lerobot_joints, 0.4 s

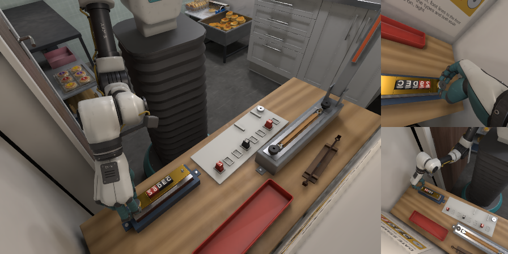R joints 24 12 93 1 -81 16, 556 -329 76, 0 1 -100, 95 -30 0, 19, tips 14 30 124, 24 64 125, 6 64 125, -9 40 59, -21 40 54. Torso joints 396. Base. Camera 819 -277 551, -62 28 -73, 48 88 -8
{"j1.pos": 24.1, "j2.pos": 11.7, "j3.pos": 93.2, "j4.pos": 1.4, "j5.pos": -80.8, "j6.pos": 16.4, "grip.pos": 20, "thumb_x.pos": 14.2, "thumb_y.pos": 30.0, "thumb_z.pos": 123.7, "index_x.pos": 24.5, "index_y.pos": 63.8, "index_z.pos": 125.4, "middle_x.pos": 5.7, "middle_y.pos": 64.3, "middle_z.pos": 125.0, "ring_x.pos": -9.4, "ring_y.pos": 39.8, "ring_z.pos": 58.6, "little_x.pos": -21.0, "little_y.pos": 39.5, "little_z.pos": 53.6, "t1.pos": 396.4, "forward.pos": 0.0, "left.pos": 0.0, "turn_left.pos": 0.0}

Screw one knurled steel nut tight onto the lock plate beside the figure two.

{"j1.pos": 33.0, "j2.pos": 0.5, "j3.pos": 75.8, "j4.pos": -33.5, "j5.pos": -92.4, "j6.pos": 62.2, "grip.pos": 4, "thumb_x.pos": 17.2, "thumb_y.pos": 42.0, "thumb_z.pos": 120.7, "index_x.pos": 23.0, "index_y.pos": 56.8, "index_z.pos": 123.0, "middle_x.pos": 6.4, "middle_y.pos": 58.7, "middle_z.pos": 123.0, "ring_x.pos": -10.4, "ring_y.pos": 41.5, "ring_z.pos": 56.8, "little_x.pos": -21.2, "little_y.pos": 40.9, "little_z.pos": 51.5, "t1.pos": 396.5, "forward.pos": 0.0, "left.pos": 0.0, "turn_left.pos": 0.0}
